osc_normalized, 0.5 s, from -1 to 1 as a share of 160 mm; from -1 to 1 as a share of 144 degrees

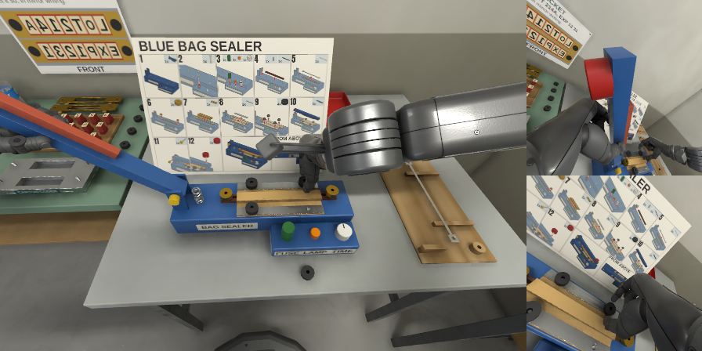R 450 -116 87, 0 1 -100, 100 -4 0, 17, tips 15 25 124, 16 69 126, 7 44 64, -10 43 56, -22 41 51. L 432 269 243, -3 -99 -17, -100 3 0, 16, tips 15 -25 124, 15 -66 126, 6 -45 62, -10 -43 55, -22 -41 51. Base. Head -4 40. Camera 166 -5 447, 64 -5 -77, -7 -100 1

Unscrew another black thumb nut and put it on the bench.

[0.007, -0.002, -0.002, 0.000, 0.002, -0.445, 0.63, 0.000, 0.000, 0.000, -0.006, 0.001, 0.000, -0.006, 0.000, 0.031, 0.001, -0.017, 0.041, 0.004, -0.016, 0.042, 0.001, 0.004, -0.002, 0.000, 0.000, 0.000, 0.98, 0.000, 0.000, 0.000, 0.000, 0.000, 0.000, 0.000, 0.000, 0.000, 0.000, 0.000, 0.000, 0.000, 0.000, 0.000, 0.000, 0.000, 0.000, 0.000, 0.000]
